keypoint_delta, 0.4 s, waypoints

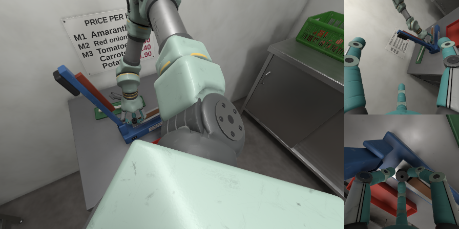R -175 589 451, -8 100 -5, 72 9 69, 29, tips 0 -23 146, 19 11 145, -19 11 146. L -427 246 9, 39 7 92, 83 41 -38, 142, tips 0 82 147, 71 -41 147, -71 -41 147. Base. Head -73 51. Camera 690, 0 77 63, 100 0 0

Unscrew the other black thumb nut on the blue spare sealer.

R501495500483501534519501466t500499500i503500500m498501500 L500500500500500500500500500 B500500500
